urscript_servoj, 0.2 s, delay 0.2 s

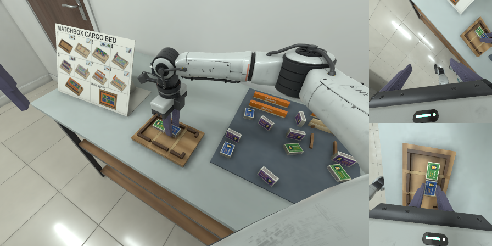R joints 81 26 -91 78 -97 84 14, 533 -139 45, 0 0 -100, 61 -80 0, 36. L joints 123 40 -106 84 -65 98 -137, 492 239 307, 0 0 -100, 0 -100 0, 128. Torso joints 377. Base. Head -22 48. Camera 143 -29 524, 62 -25 -74, -37 -93 0
servoj([1.4207, 0.4593, -1.5855, 1.3540, -1.6848, 1.4646, 0.2504]) # right
rq_move(183) # right
servoj([2.1541, 0.6980, -1.8582, 1.4736, -1.1424, 1.7142, -2.3979]) # left
rq_move(0) # left
set_torso([0.377])
set_base([0.000, 0.000, 0.0000])
set_head([-0.3840, 0.8394])

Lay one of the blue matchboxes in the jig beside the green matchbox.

servoj([1.4119, 0.4512, -1.5886, 1.3409, -1.6906, 1.4553, 0.2464]) # right
rq_move(187) # right
set_base([0.000, 0.000, 0.0001])
set_head([-0.3860, 0.8397])
